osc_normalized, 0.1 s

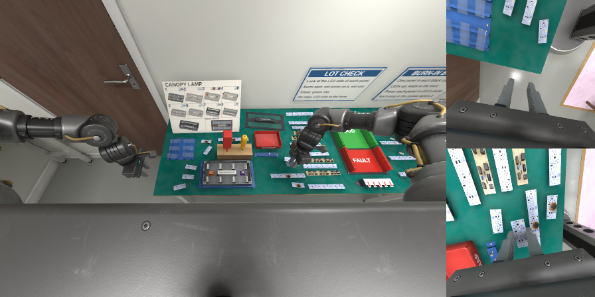R 418 -364 70, -16 -1 -99, -98 -8 16, 24. L 352 348 143, 1 0 -100, -100 0 -1, 28. Base. Camera 115 -1 783, 48 0 -88, 0 -100 0

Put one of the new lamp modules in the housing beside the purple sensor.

[-0.032, 0.128, 0.011, 0.000, -0.021, -0.004, 0.67, 0.000, 0.000, 0.000, 0.000, 0.000, 0.000, 0.49, 0.000, 0.000, 0.000]
